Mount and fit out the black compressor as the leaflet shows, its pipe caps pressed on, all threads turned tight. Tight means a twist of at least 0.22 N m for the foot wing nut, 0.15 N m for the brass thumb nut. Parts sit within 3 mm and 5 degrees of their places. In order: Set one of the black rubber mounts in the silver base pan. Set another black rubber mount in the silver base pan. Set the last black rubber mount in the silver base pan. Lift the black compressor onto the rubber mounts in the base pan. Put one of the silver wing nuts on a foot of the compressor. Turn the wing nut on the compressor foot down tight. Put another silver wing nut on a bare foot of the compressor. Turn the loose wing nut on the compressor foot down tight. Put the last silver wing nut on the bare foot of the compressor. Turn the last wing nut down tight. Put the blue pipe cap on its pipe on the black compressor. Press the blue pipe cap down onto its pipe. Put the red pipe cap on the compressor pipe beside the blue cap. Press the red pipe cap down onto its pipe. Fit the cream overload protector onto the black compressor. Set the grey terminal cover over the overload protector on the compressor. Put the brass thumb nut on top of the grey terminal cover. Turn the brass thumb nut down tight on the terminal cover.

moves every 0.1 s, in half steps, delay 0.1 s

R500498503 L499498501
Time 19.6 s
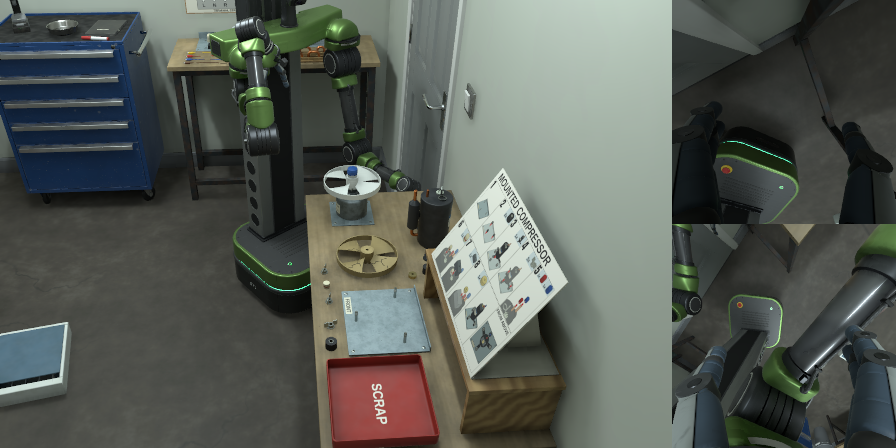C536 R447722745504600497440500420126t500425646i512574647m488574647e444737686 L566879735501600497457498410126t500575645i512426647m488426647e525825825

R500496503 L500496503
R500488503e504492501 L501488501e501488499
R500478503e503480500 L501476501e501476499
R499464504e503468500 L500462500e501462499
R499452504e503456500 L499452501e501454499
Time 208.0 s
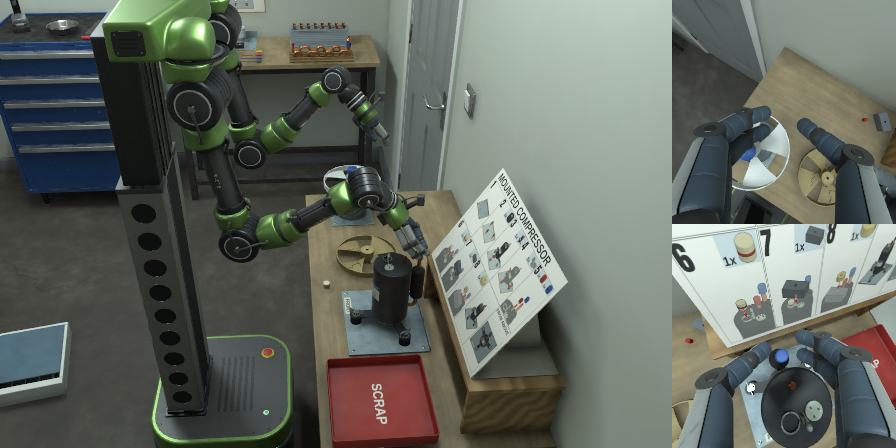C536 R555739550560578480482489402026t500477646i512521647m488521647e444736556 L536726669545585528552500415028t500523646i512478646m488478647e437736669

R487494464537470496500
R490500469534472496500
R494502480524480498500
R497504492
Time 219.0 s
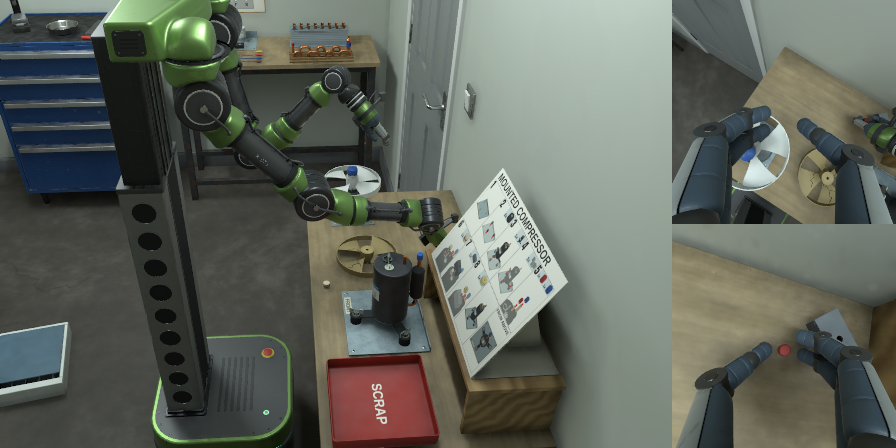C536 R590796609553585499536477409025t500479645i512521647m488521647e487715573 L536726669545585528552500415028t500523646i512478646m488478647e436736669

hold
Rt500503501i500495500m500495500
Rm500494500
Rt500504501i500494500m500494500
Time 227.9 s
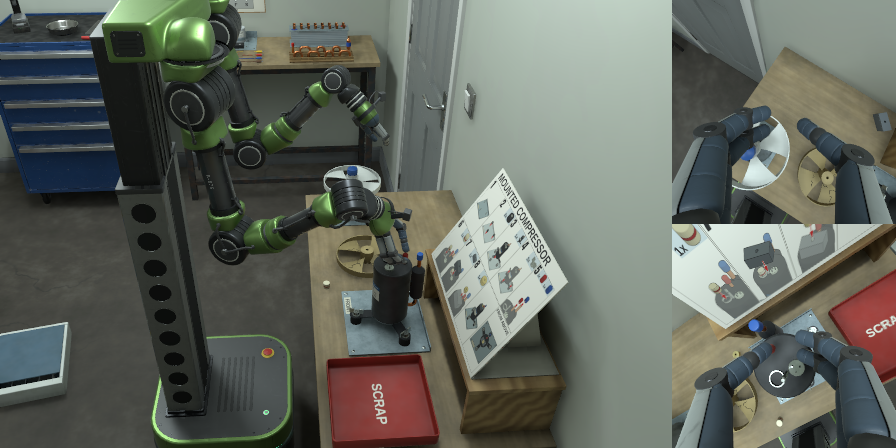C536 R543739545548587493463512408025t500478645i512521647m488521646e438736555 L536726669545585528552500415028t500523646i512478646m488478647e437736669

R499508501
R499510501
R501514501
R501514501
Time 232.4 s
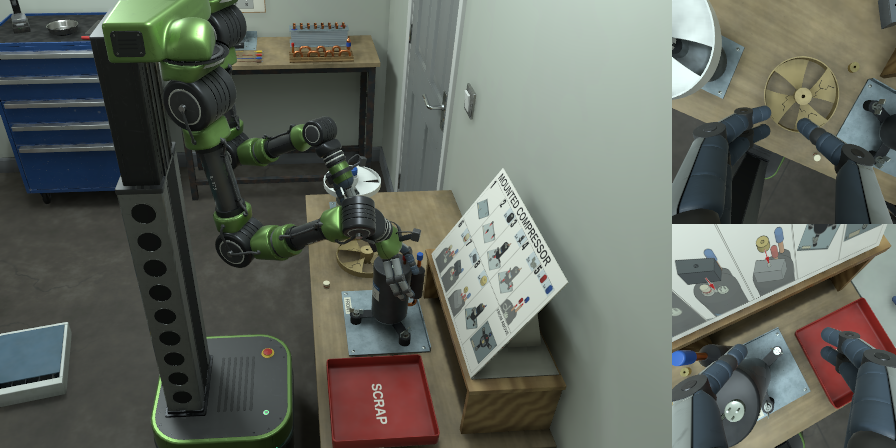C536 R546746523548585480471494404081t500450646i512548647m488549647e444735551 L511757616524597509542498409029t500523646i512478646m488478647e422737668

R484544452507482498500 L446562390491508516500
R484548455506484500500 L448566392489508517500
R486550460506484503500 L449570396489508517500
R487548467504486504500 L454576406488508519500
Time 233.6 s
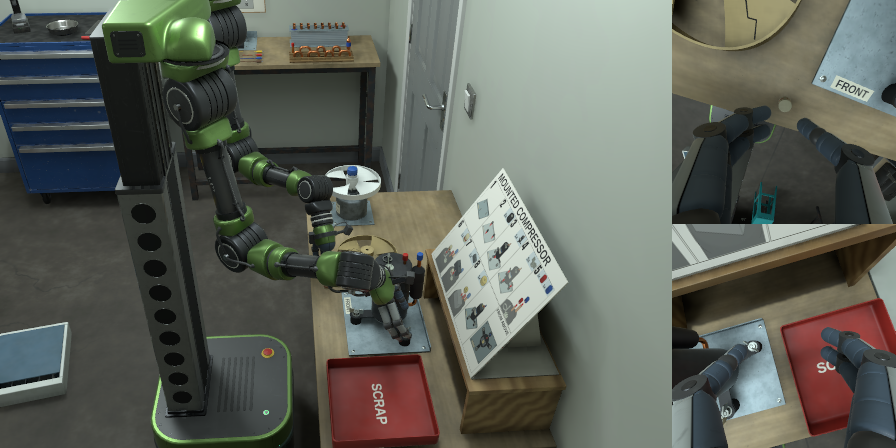C536 R542761511550587494488500401081t500450646i512548647m488549647e445735546 L495784583501600497533497406029t500523646i512478646m488478647e427737662

hold
hold
R499498504 L499500504
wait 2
L499498501
hold
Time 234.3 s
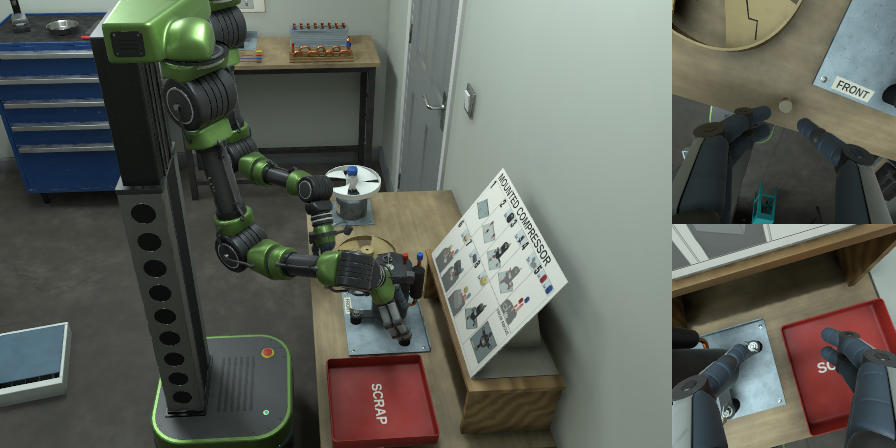C536 R542761511550587494488500401081t500450646i512548647m488549647e445735546 L495785584501600497533497406029t500523646i512478646m488478647e427737663

hold
L501512499
L503526497
L504542496
L504548496
L503546497
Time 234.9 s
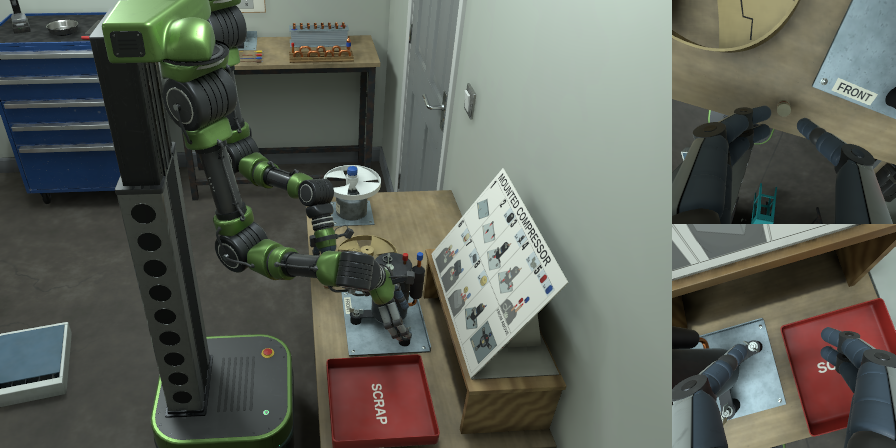C536 R542761511550587494488500401081t500450646i512548647m488549647e445735546 L496789583501600497533497406029t500523646i512478646m488478647e427737662

L500538500
L499524501
hold
hold
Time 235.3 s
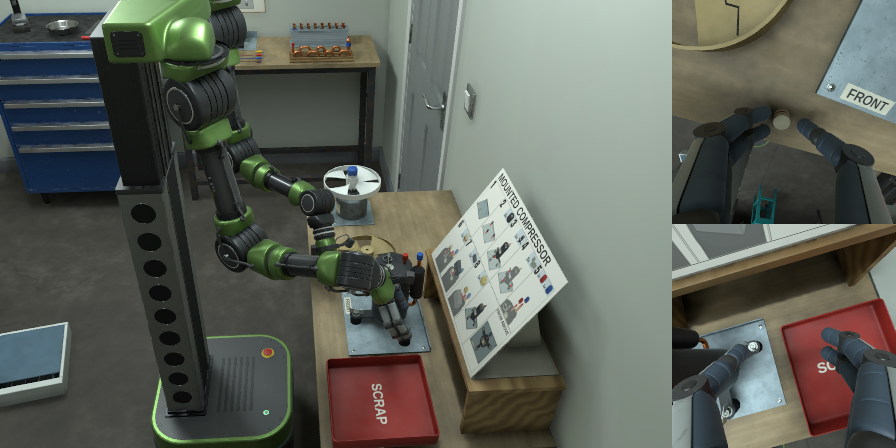C536 R542761511550587494488500401081t500450646i512548647m488549647e445735546 L496795582501600497533497406029t500523646i512478646m488478647e428737661

Lt500495500i500504500m500504500
Li500510500m500510500
Lt500495500i500510500m500505500
Lt500495500i500505500m500505500
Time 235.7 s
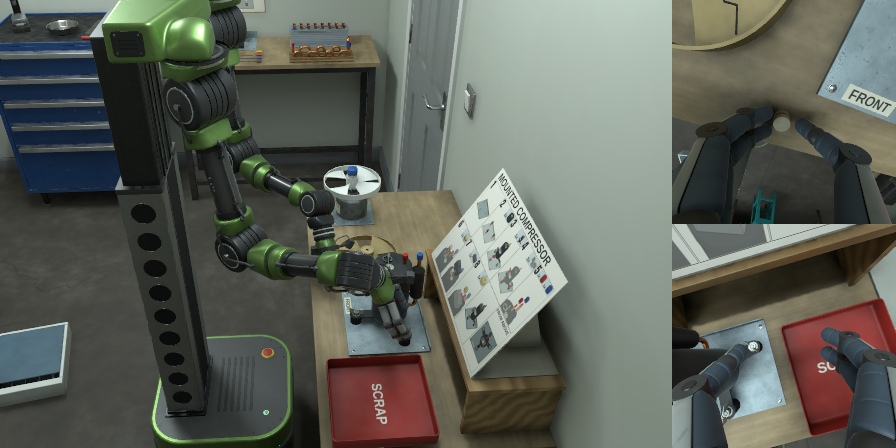C536 R542761511550587494488500401081t500450646i512548647m488549647e445735546 L496796582501600497533497406019t500519646i512483647m488483647e428737661

Lt500495500i500503500m500504500
Lt500491497i500506498m500508498
Lt500482491i500515494m500515494
Lt500484492m500513494
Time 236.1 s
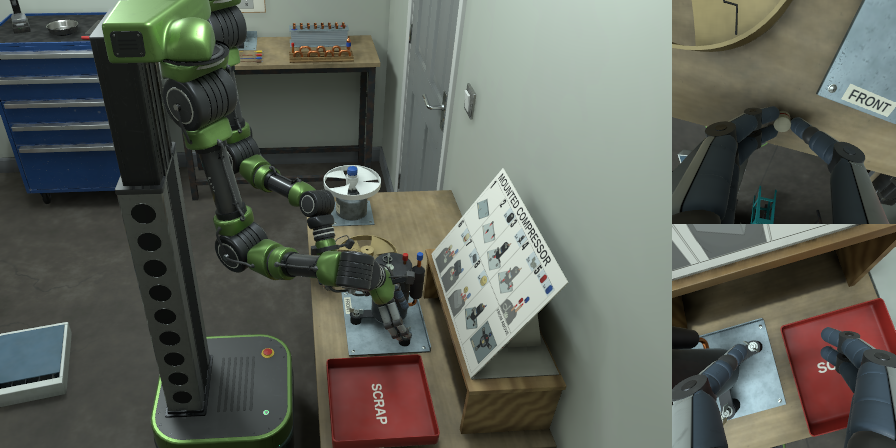C536 R542761511550587494488500401081t500450646i512548647m488549647e445735546 L496796582501600497533497406010t500514645i512487647m488488646e428737661

Lt500487494m500512495
Lm500511496
hold
hold
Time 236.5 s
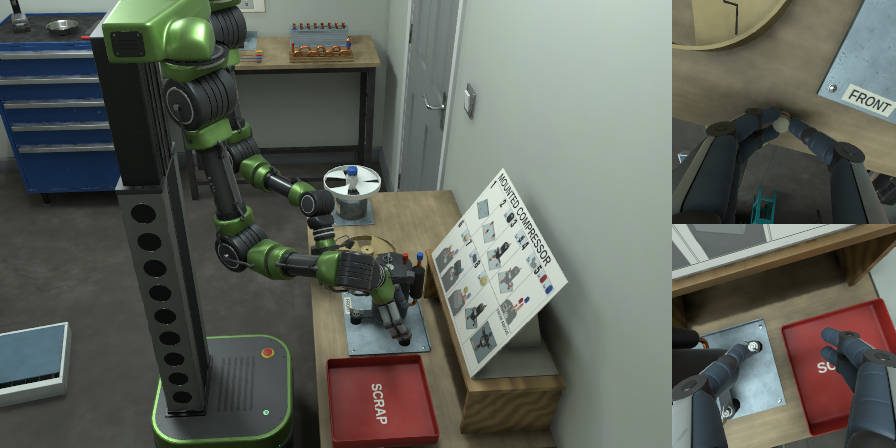C536 R542761511550587494488500401081t500450646i512548647m488549647e445735546 L496796582501600497533497406008t500513644i512487646m488488646e428737661

L499486501500508500500
L501468499500516500500
L508446494501528499500
L517428488504538498500
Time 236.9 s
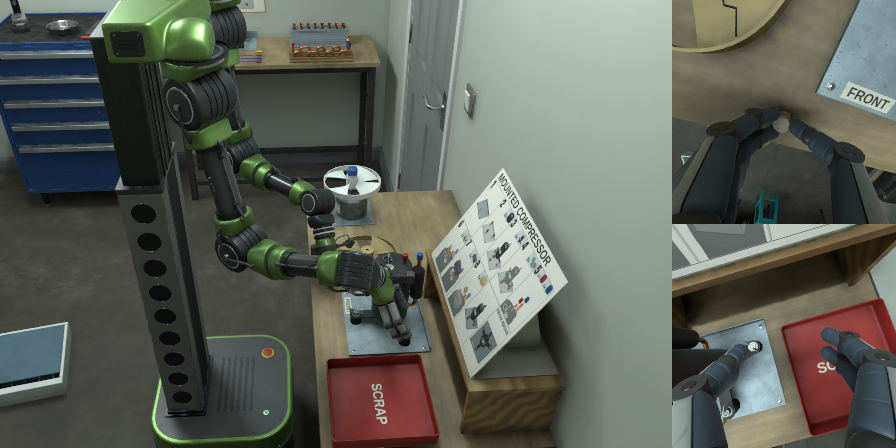C536 R542761511550587494488500401081t500450646i512548647m488549647e445735546 L496793582501600497528497404008t500513644i512487646m488488646e429736661

L529418480504546498500
L537414475504548498500
L545412469504548498500i500515494m500512495
L551412465504548498500
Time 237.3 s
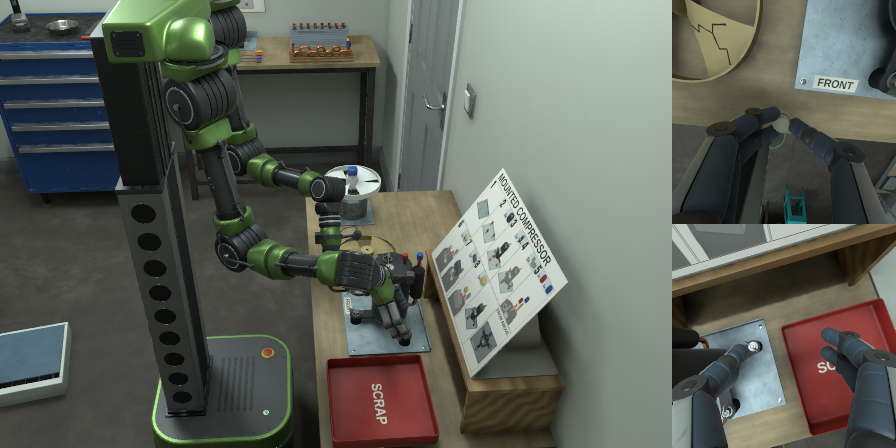C536 R542761511550587494488500401081t500450646i512548647m488549647e445735546 L501780579502600499503499400008t500513644i512487646m488488646e437734653

L554410463506548497500
L556408460506548497500
L556408460506548497500
L558406458504550498500
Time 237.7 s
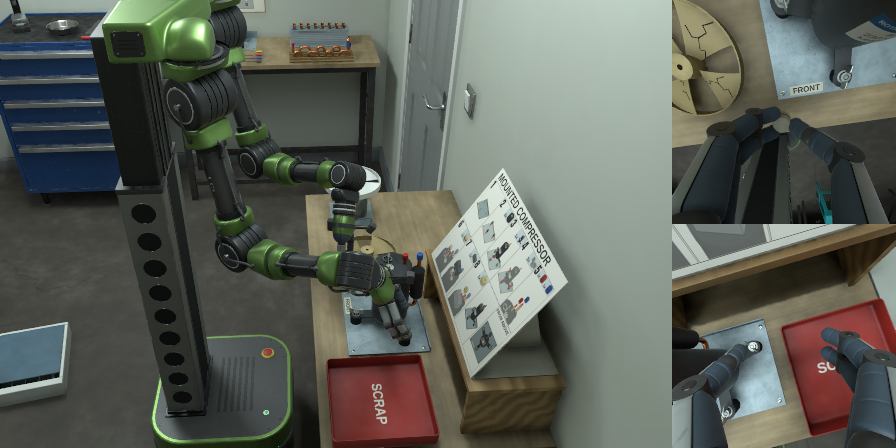C536 R542761511550587494488500401081t500450646i512548647m488549647e445735546 L511765572504600501475502403008t500513644i512488646m488488646e451728642

L556408460503550497500
L556408460503548497500t500486494i500516493m500513494
L555412461501548496500
L555416461501548496500
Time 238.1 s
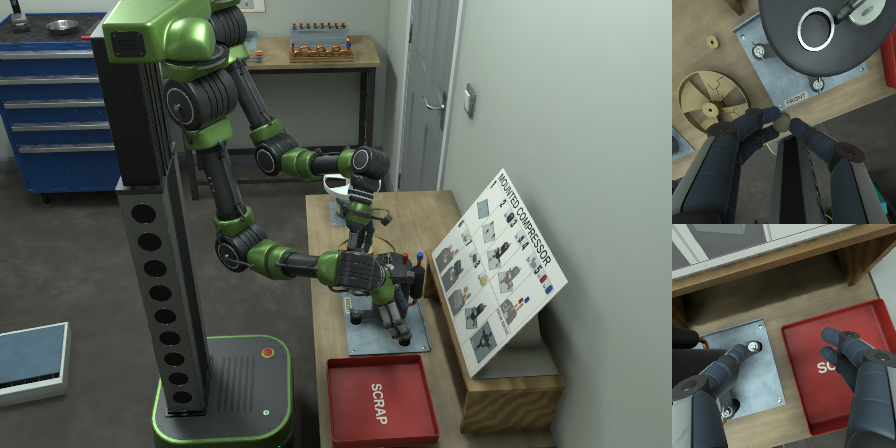C536 R542761511550587494488500401081t500450646i512548647m488549647e445735546 L521750565506600502448505415008t500513644i512488646m488489646e465717631

L552432464501546496500
L547450467501544496500
L535482477501534496500
L521508486500522497500
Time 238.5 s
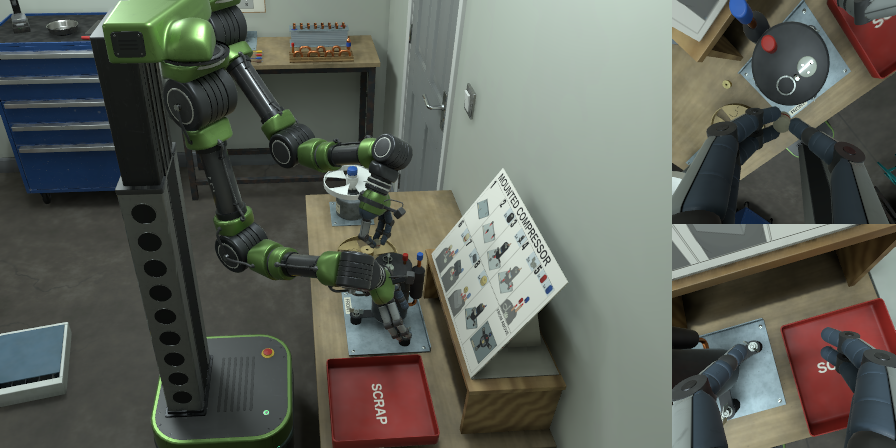C536 R542761511550587494488500401081t500450646i512548647m488549647e445735546 L530739558508600501427507432007t500513644i512488646m488489646e475705623

L508518494
hold
hold
hold
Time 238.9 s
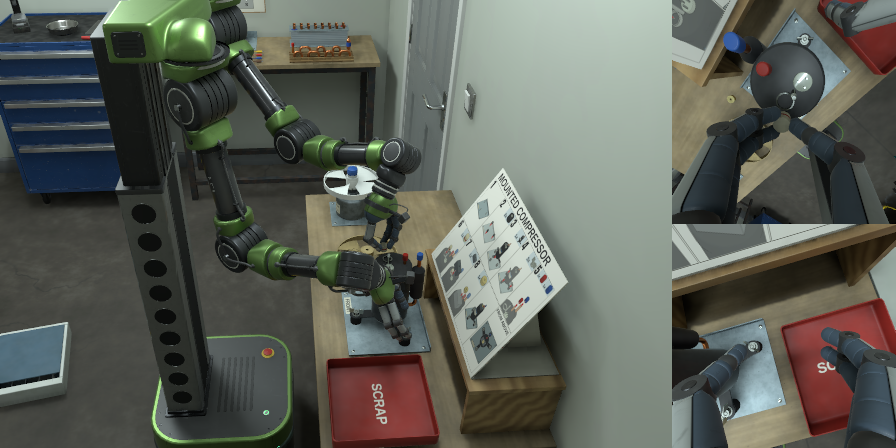C536 R542761511550587494488500401081t500450646i512548647m488549647e445735546 L532741557509600500423507437007t500513644i512488646m488489646e475704622

L504502493501500499500
L512504484
L513512482
L509518487
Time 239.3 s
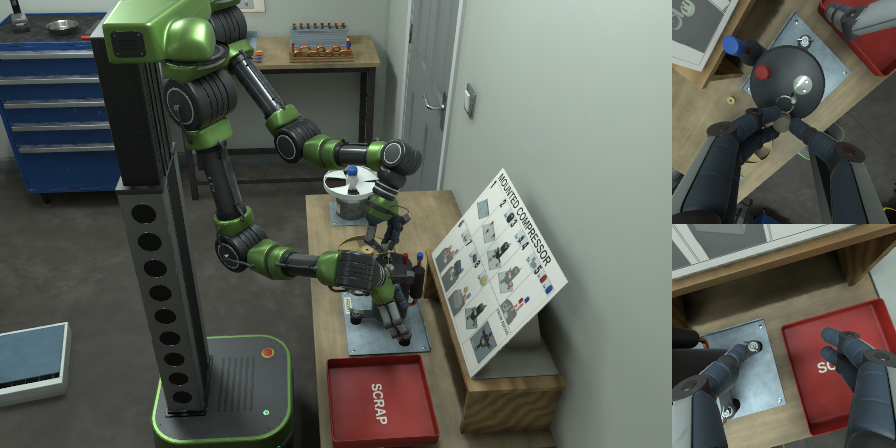C536 R542761511550587494488500401081t500450646i512548647m488549647e445735546 L533742555510600501423508437007t500513644i512488646m488489646e477701620

L504516496
hold
hold
hold
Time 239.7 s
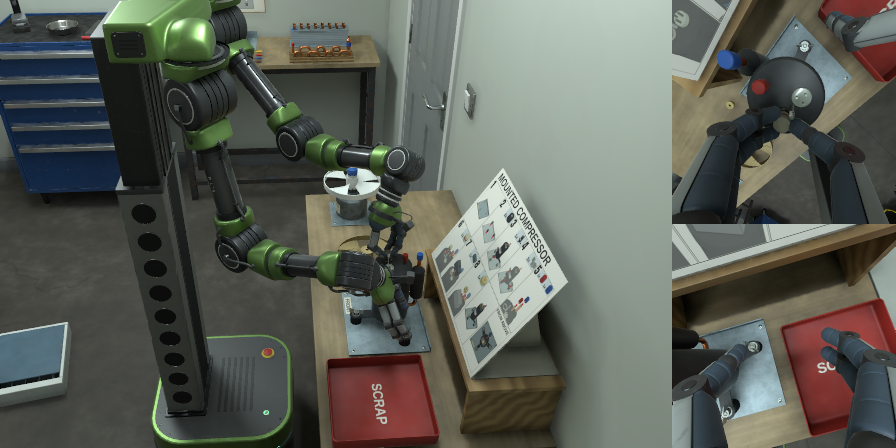C536 R542761511550587494488500401081t500450646i512548647m488549647e445735546 L534744553510600501423508437007t500513644i512488646m488489646e477700620

hold
hold
L496502502t500487495i500517492
L496504502499500501500
L496506502
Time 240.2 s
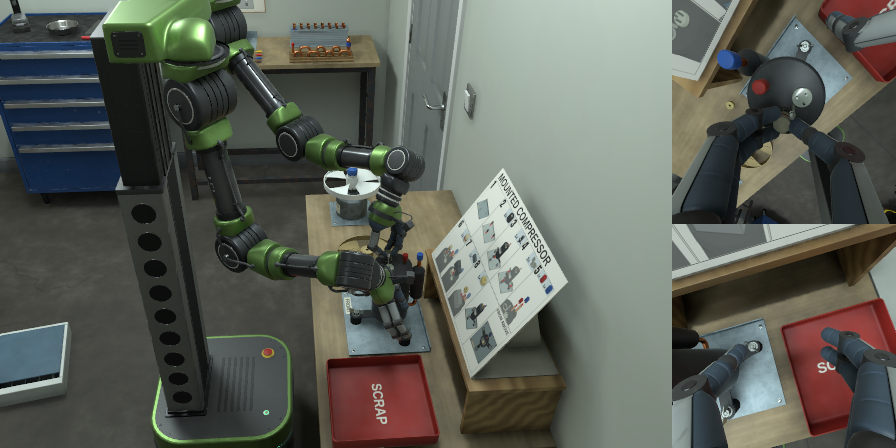C536 R542761511550587494488500401081t500450646i512548647m488549647e445735546 L534744554510600501423508437008t500513644i512488646m488489646e477700620

hold
L499500501
Li500516493m500511496
L500500503
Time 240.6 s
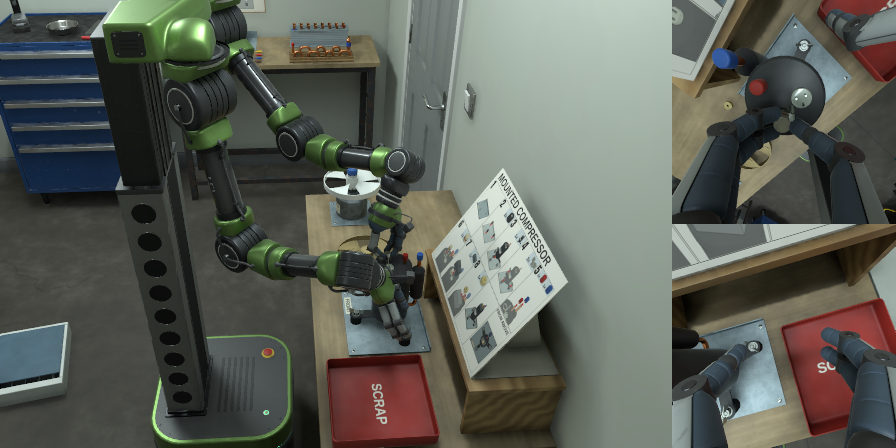C536 R542761511550587494488500401081t500450646i512548647m488549647e445735546 L534745553509600500423507437008t500514645i512489646m488489646e477700620

hold
L496500504
L496502504
Lt500488495i500514493
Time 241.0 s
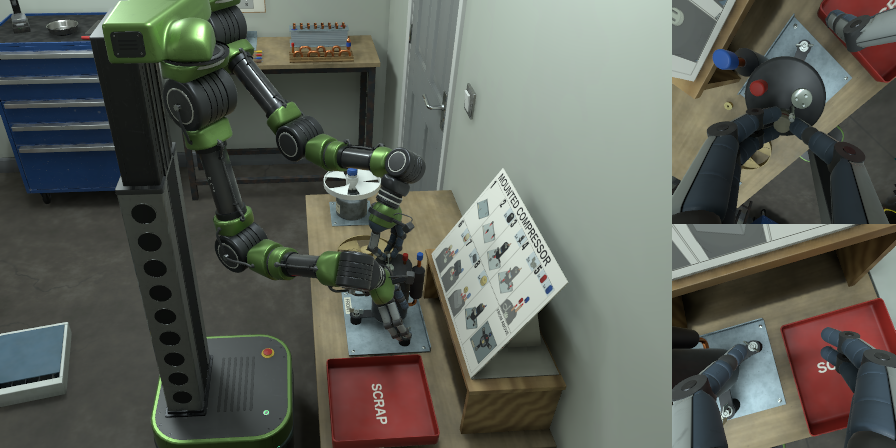C536 R542761511550587494488500401081t500450646i512548647m488549647e445735546 L534745553509600500423507437008t500514645i512489646m488489646e477700620

L494502503
hold
L494504500
L496504502
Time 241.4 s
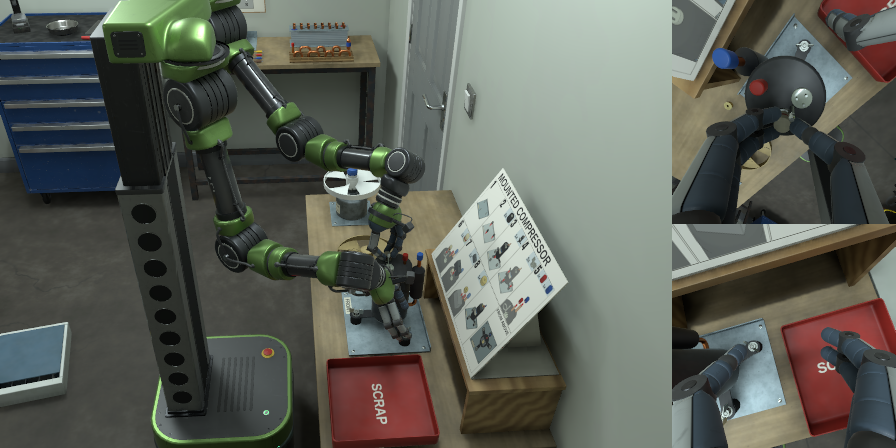C536 R542761511550587494488500401081t500450646i512548647m488549647e445735546 L534746553509600500423507436008t500514644i512489646m488489646e477701620

Lt500487495i500515493m500511495
L497508503
L499514501t500486494i500516493m500512495
L499518501
L497524503t500485494
R499498501 L497528503i500517493m500513495
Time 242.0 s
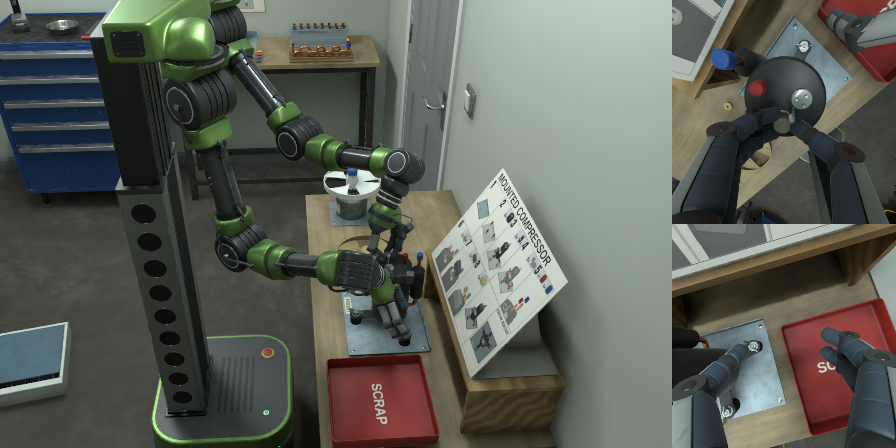C536 R542761511550587494488500401081t500450646i512548647m488549647e445735546 L534746553509600500423507437007t500513644i512489645m488489646e477700620

L497530503t500484493i500518492m500513494
L497532503t500482491i500515494
L497532503t500481491m500514494
Lt500479490i500518493m500516494
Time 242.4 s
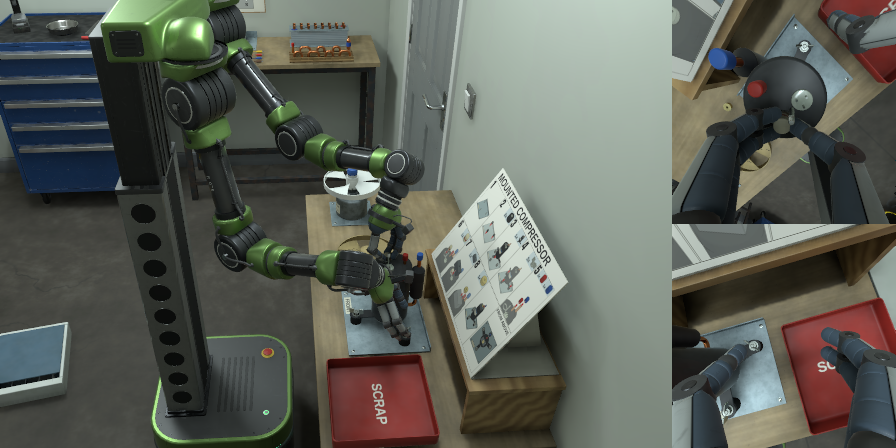C536 R542761511550586494488500401081t500450646i512548647m488549647e445735546 L534747553510600500423508436007t500513643i512489645m488489644e477700620

Lt500475487i500521491m500520492
Lt500473486i500523490m500521491
hold
hold
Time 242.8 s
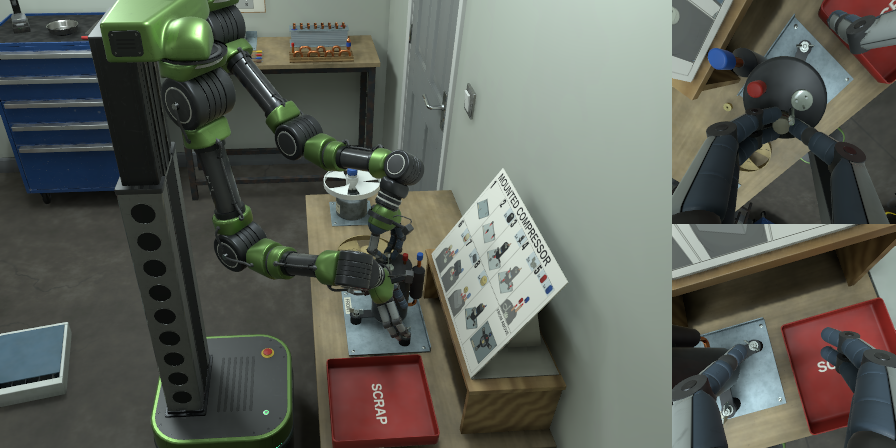C536 R542761511550586494488500401081t500450646i512548647m488549647e445735546 L534747553510599500423508436006t500512643i512489645m488489644e477700620

L499522504
L497514503
L497508503
L497502503t500480490i500517493m500516494
Lt500493497i500506498m500506498
L497502503t500501500i500499500m500499500
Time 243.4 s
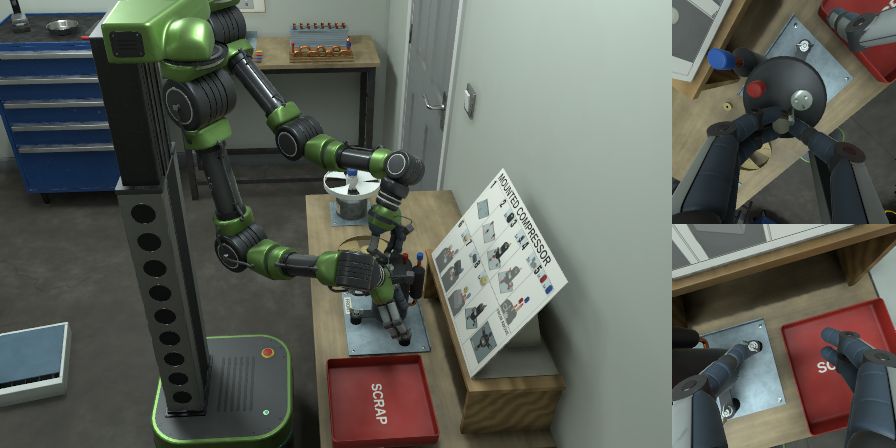C536 R542761511550587494488500401081t500450646i512548647m488549647e445735546 L534747553509600501423508437007t500512643i512488646m488489645e477700620

Lt500502500i500498500m500498500
Lt500503500i500497500m500497500
L497502503t500503500i500496500m500496500
Lt500507501i500492500m500491501
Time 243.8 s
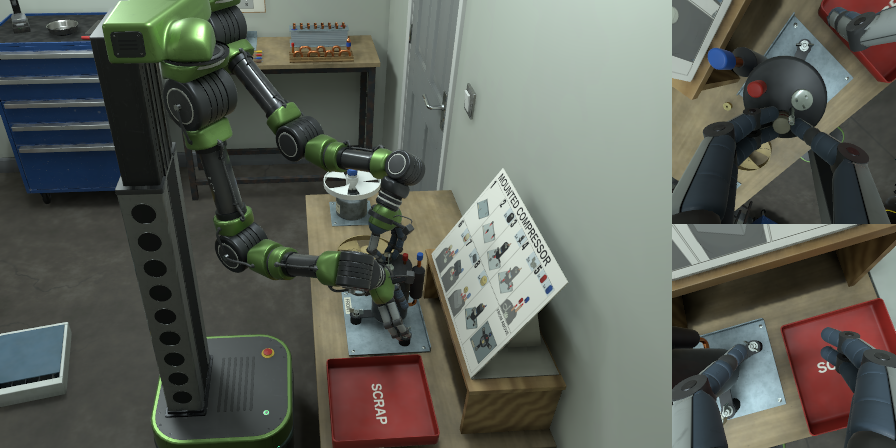C536 R542761511550587494488500401081t500450646i512548647m488549647e445735546 L534747553509600501423507437014t500517644i512485646m488487644e477701620

Li500492500m500489502
Lt500505501i500495500m500491502
Lm500497501
Lt500502501
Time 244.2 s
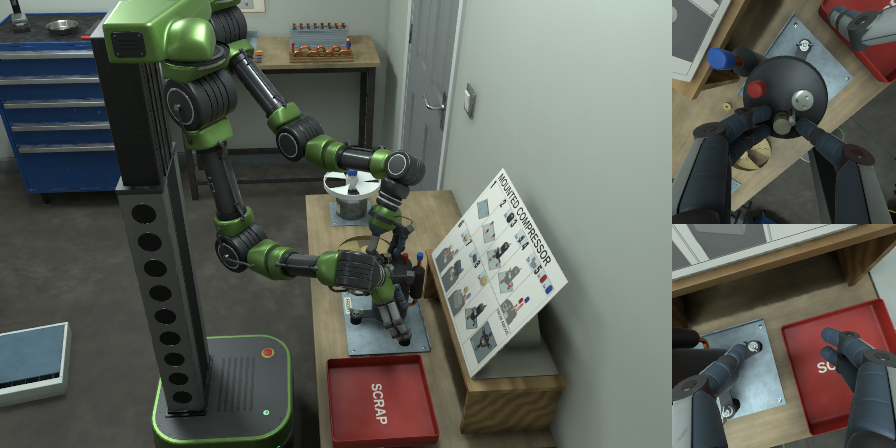C536 R542761511550587494488500401081t500450646i512548647m488549647e445735546 L534747553509600500423507437028t500523645i512478646m488477647e477701620

Lt500502501
hold
Lt500502501
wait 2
L496484502
R500496503 L496468507t500505501i500496501m500497500
R505484513500502500500 L494464530497494497500
R511466526501502501500 L492470561494488495500t500502499i500497500
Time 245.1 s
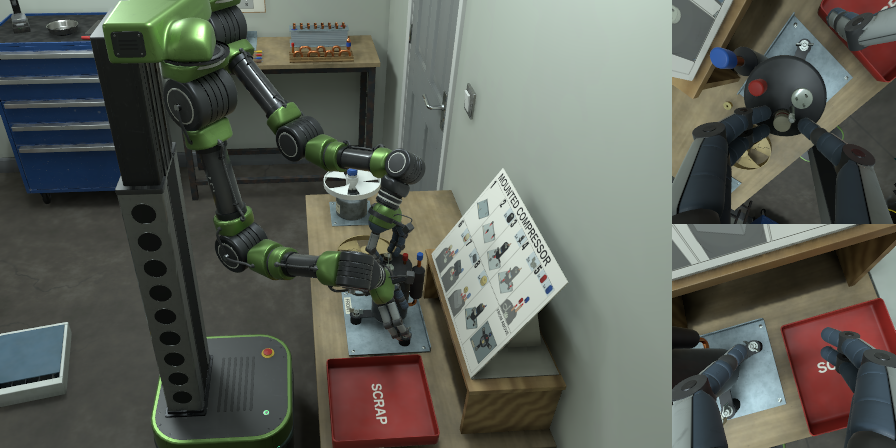C536 R542761511550587494488500401081t500450646i512548647m488549647e445735546 L534744554509600500423507436033t500526646i512476647m488476647e477701621

R522442547501504501500 L491486598488478492500t500500499
R531422567502506504500 L489496624485474489500
R536410582502506504500 L487504638484470488500
R536406588502508504500 L487508641485470486500
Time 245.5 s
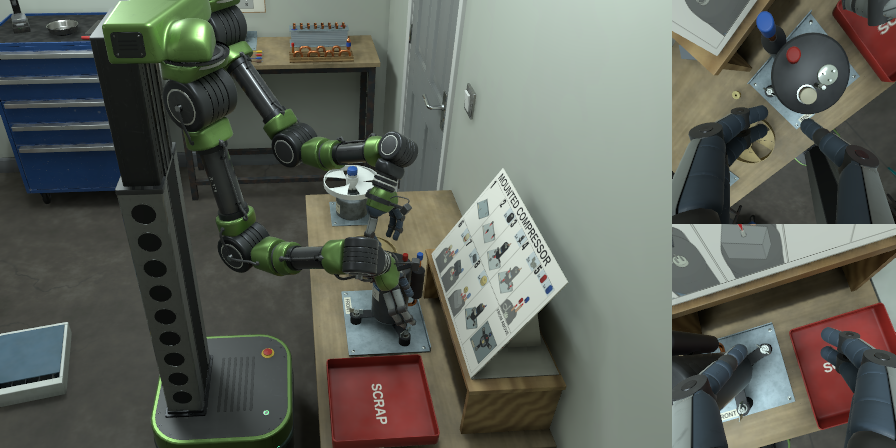C536 R546751519548587493485500401081t500450646i512548647m488549647e449734547 L534742569514599495432506427035t500527645i512474646m488474647e469716635

R535408592503508503500 L486510639485468486500
R533412596503510503500 L487510638487468485500
R534418602503510503500 L490512638487468485500
R533424609503512503500 L491512639487468482500
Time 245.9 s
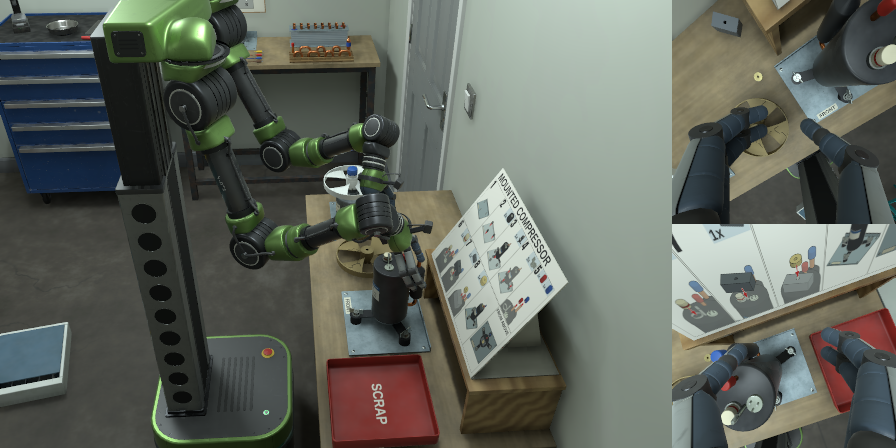C536 R552738532546588492481501402081t500450646i512548647m488549647e454733548 L532743590522597490445504417036t500527645i512474646m488474647e460725647

R534434616502514504500 L493512640488468481500
R534446622502514504500 L493510640489470482500
R536464626502516504500 L494508639491470481500
R537480627504518504500 L497506636492472482500
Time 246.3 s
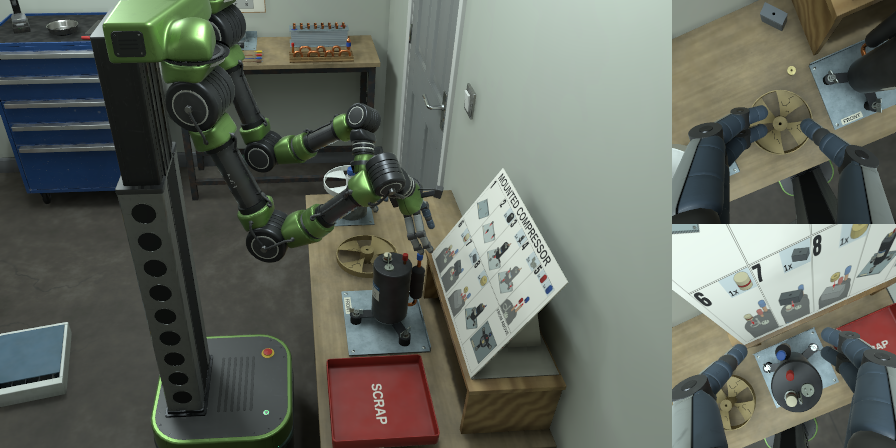C536 R559726553542590489472501404081t500450646i512548647m488549647e465730554 L532745616536593488463502407036t500527645i512474646m488474647e443734662

R540500627503520503500 L498504632494474483500
R542520623503522503500 L501500623495476485500
R544540617503522503500 L500498600495482487500
R547558609503524503500 L500496574498486490500
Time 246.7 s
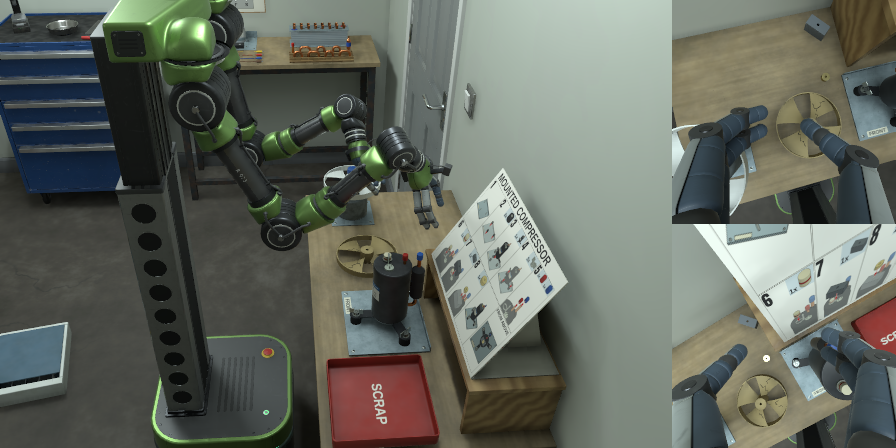C536 R567726574538591485461502408081t500450646i512548647m488549647e469727562 L533746638546588490478500402036t500527645i512474646m488474647e433736668

R548574599501524501500 L500498541
R550586587501522501500
R548598575501522501500
R549606562501520501500
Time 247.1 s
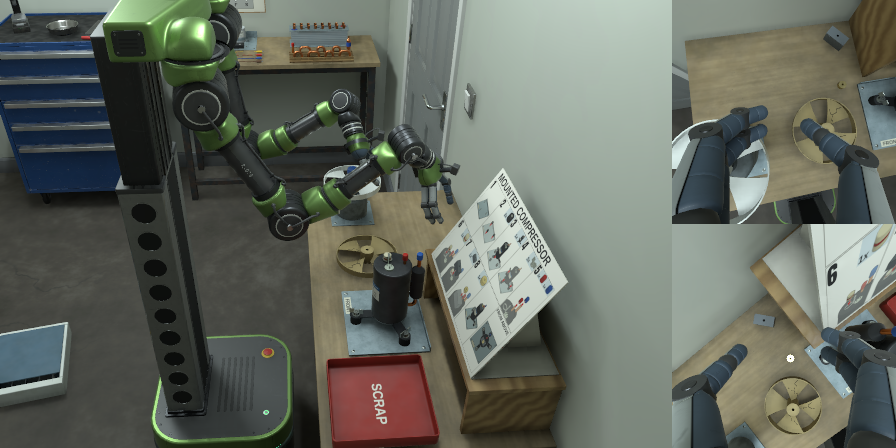C536 R575739591534592481448502414081t500450646i512548647m488549647e472726569 L533746646549587491482500402036t500527645i512474646m488474647e431736668

R550612549500520500500
R548618536500520500500
R546622524500518500500
R544624511501518501500 L497498500
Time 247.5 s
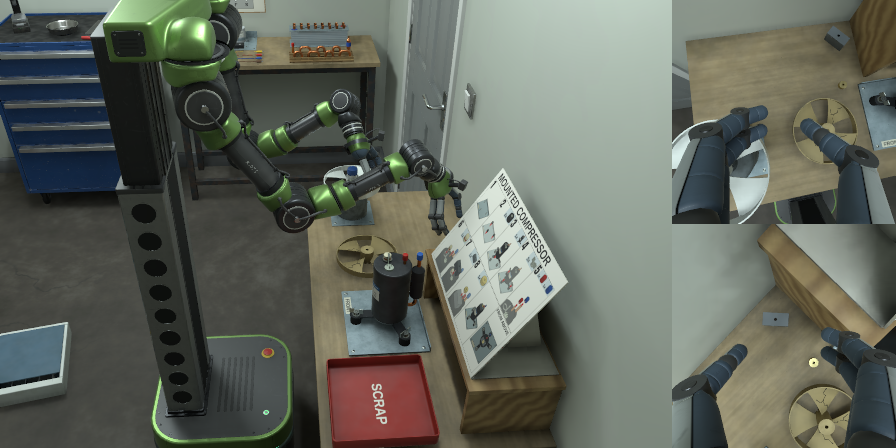C536 R584758599531592477438501421081t500450646i512548647m488549647e475723573 L533746645549587491482500402036t500527645i512474646m488474647e431736668

R542622498501516501500
R538614489501514501500
R528592485500510500500
R518566484
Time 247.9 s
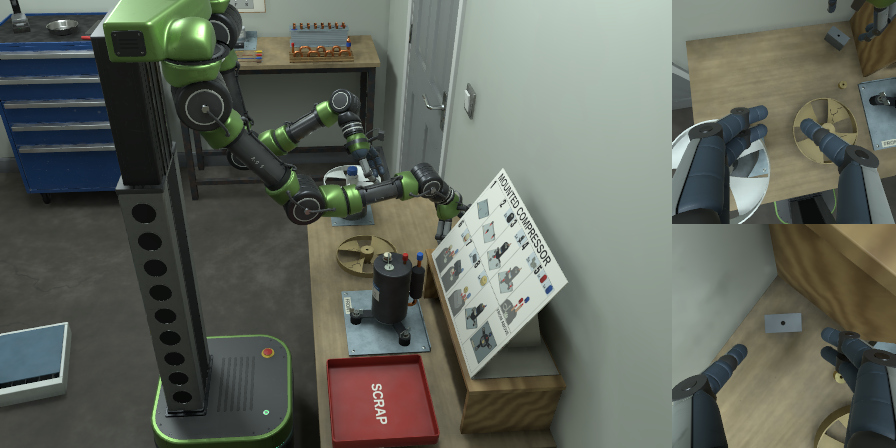C536 R591778600527593475431500427081t500450646i512548647m488549647e482718575 L533746646549587491482500402036t500527645i512474646m488474647e431736668

R508536488
R502514491
hold
hold
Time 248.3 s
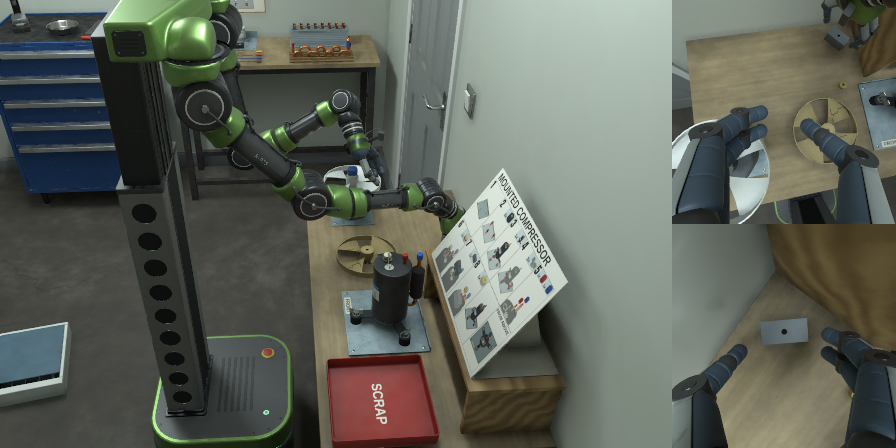C536 R593785598527593474430500428081t500450646i512548647m488549647e484717575 L533746646549587491482500402036t500527645i512474646m488474647e431736668

hold
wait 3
R497498497 L497498497
hold
hold
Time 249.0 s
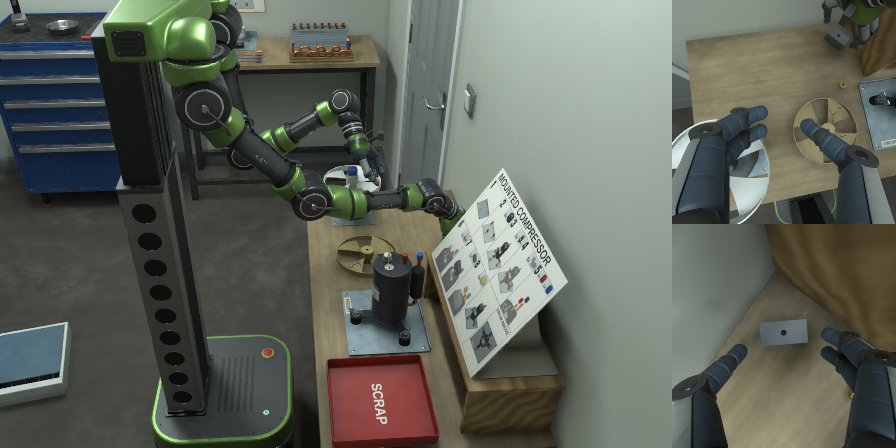C536 R593785598527593474430500428081t500450646i512548647m488549647e484717575 L533746645549587491482500402036t500527645i512474646m488474647e431736668

hold
R501512496500502500500
R505526494
R510540490
R511544488
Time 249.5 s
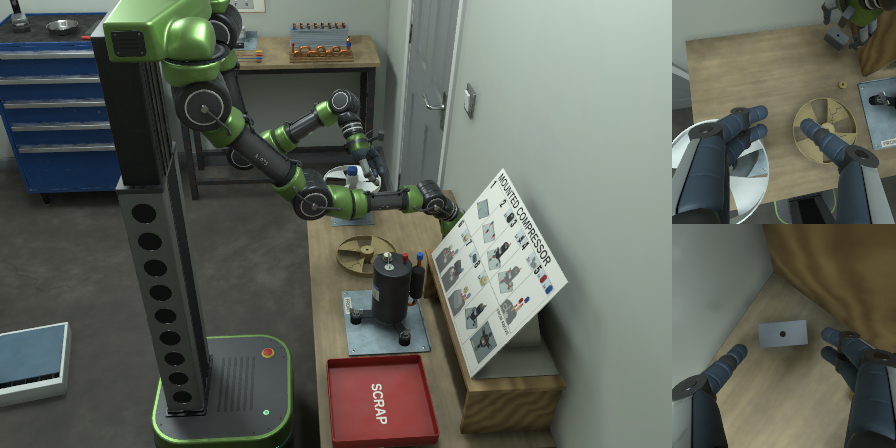C536 R594788597526593474430500429081t500450646i512548647m488549647e486715575 L533746645549587491482500402036t500527645i512474646m488474647e431736668

R509542487
R508536488
R504522493
hold
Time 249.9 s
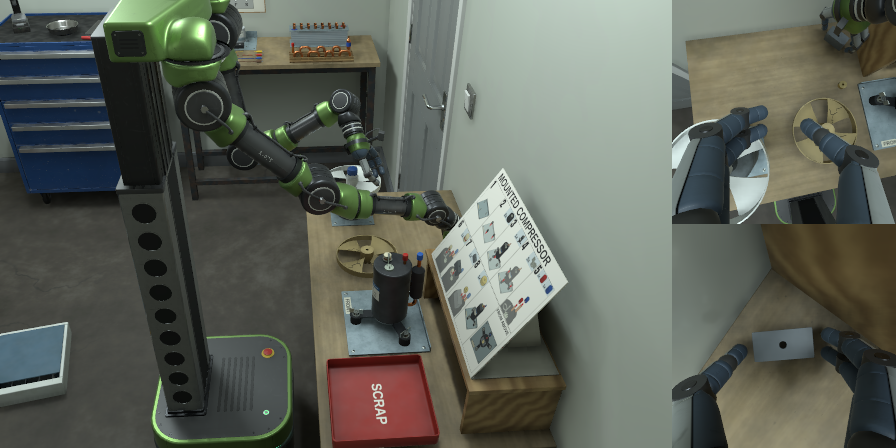C536 R596795595526593474430500429081t500450646i512548647m488549647e491711576 L533746645549587491482500402036t500527645i512474646m488474647e431736668

R497500497
Rt500504500i500496500m500496500
Rt500511500i500490500m500489500
Rt500509500i500493500m500493500
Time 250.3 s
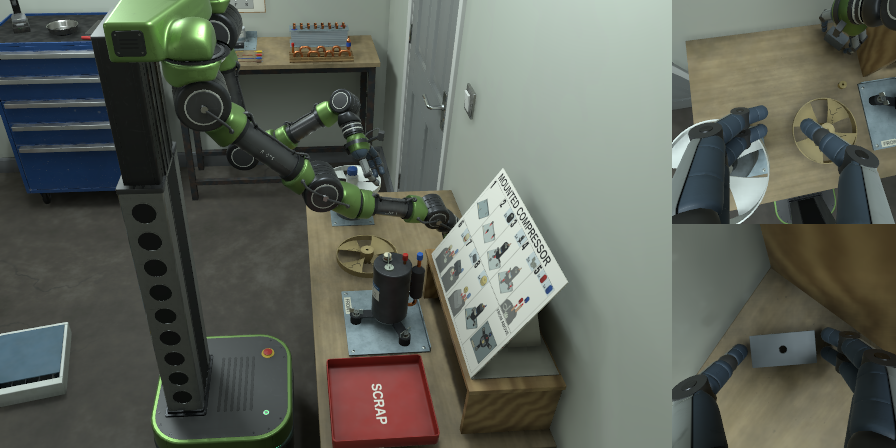C536 R596796595527593474430500429077t500452646i512546647m488547647e491711576 L533746645549587491482500402036t500527645i512474646m488474647e431736668

Rt500502500i500498500m500498500
Rt500504500i500497500m500497500
Rt500516498i500488499m500487499
Rt500503500i500497500m500497500
Rt500508499i500493499m500493499
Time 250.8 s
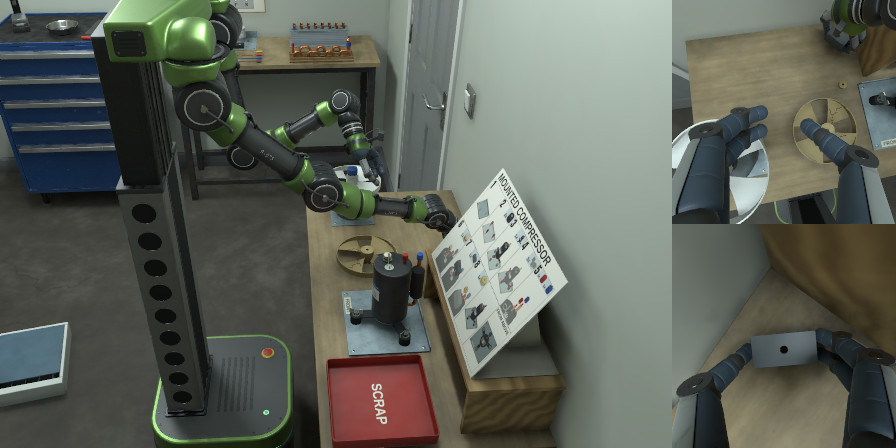C536 R596796595527593474430500429062t500460646i512540647m488540647e491711576 L533746645549587491482500402036t500527645i512474646m488474647e431736668

Rt500517496i500486498m500486498
Rt500519496i500485498
Rt500515497i500488498m500488498
Rt500510499i500491499m500491499
Rt500507499i500493499m500493499
Rt500506500i500495500m500495500
Rt500506500
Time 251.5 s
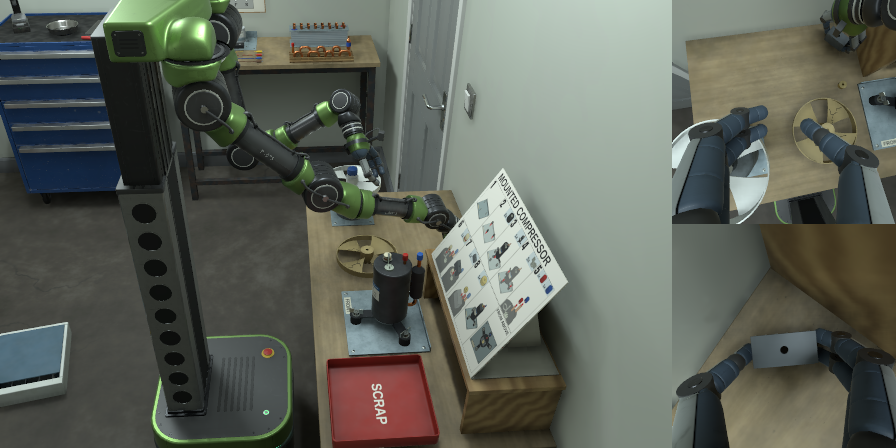C536 R596796595527593474430500429061t500461645i512540647m488540647e491711576 L533746645549587491482500402036t500527645i512474646m488474647e431736668

R493490502500496500500
R486474506500488500500t500507499i500494499m500494499
R469454513500478500500t500508499i500493499m500493499
R447432516500466500500t500510499i500491499m500491499
R423422519500458500500i500492499m500492499
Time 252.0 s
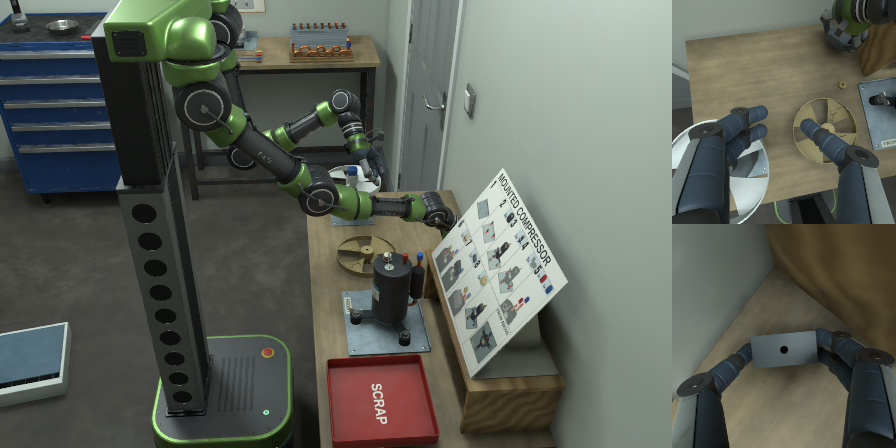C536 R593791596528593476435500424061t500461645i512539647m488540647e483718574 L533746645549587491482500402036t500527645i512474646m488474647e431736668

R403422516500452500500t500509499
R389428514500452500500
R379438508500450500500t500508499i500493499m500493499
R373446502500450500500
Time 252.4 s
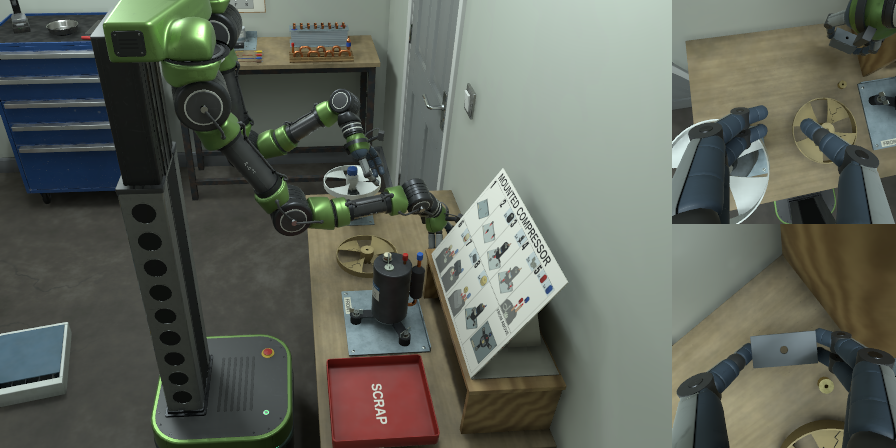C536 R578778600534593484458500409061t500461645i512539646m488539646e465729569 L533746645549587491482500402036t500527645i512474646m488474647e431736668

R370454497499450501500
R369458491499450501500i500494500m500494500
R372462485500450503500
R373466481500450503500
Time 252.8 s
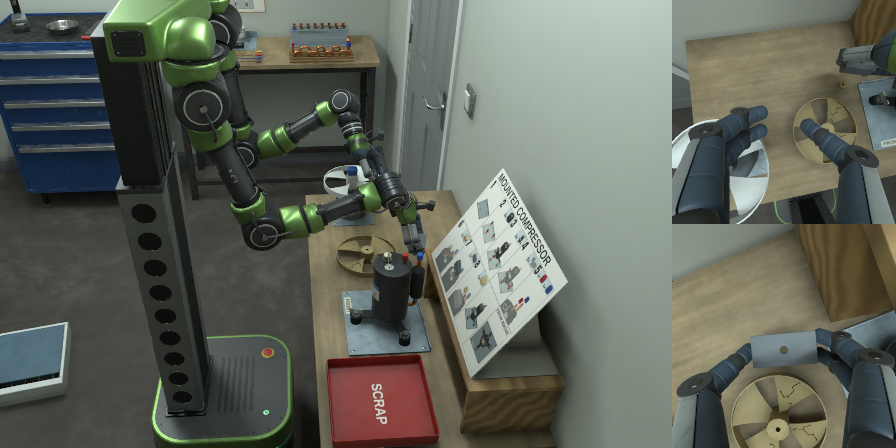C536 R556770600538592494486500401061t500461645i512540647m488540647e448735563 L533746645549587491482500402036t500527645i512474646m488474647e431736668

R376468478500450503500
R379470478499452501500i500492499m500492499
R382468478500454500500
R396470483500460500500
